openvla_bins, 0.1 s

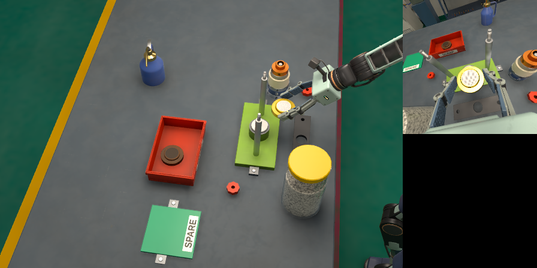R 263 -89 1609, -67 35 66, 17 -79 59, 73. Camera 1416, -4 -59 -80

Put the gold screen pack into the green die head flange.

124 136 138 128 128 128 118
